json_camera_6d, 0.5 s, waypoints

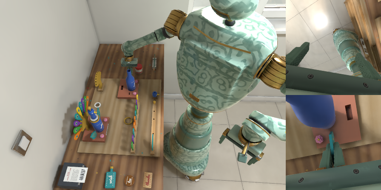R -92 -153 1404, 3 80 60, -100 -2 8, 6. L 358 216 740, 5 60 80, -70 -55 45, 110. Base. Camera 1126, -5 -60 -80
{"right": {"position": [-0.092, -0.153, 1.404], "rotation": [-0.080, 0.604, -0.793, -0.996, -0.025, 0.082], "gripper": 0.006}, "left": {"position": [0.358, 0.216, 0.740], "rotation": [-0.709, 0.585, -0.393, -0.703, -0.549, 0.452], "gripper": 0.110}, "base": [0.000, 0.000, 0.000]}

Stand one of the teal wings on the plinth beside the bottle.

{"right": {"position": [-0.091, -0.150, 1.406], "rotation": [-0.079, 0.643, -0.762, -0.996, -0.026, 0.081], "gripper": 0.006}, "left": {"position": [0.358, 0.216, 0.740], "rotation": [-0.709, 0.585, -0.393, -0.703, -0.548, 0.452], "gripper": 0.110}, "base": [0.000, 0.000, 0.000]}
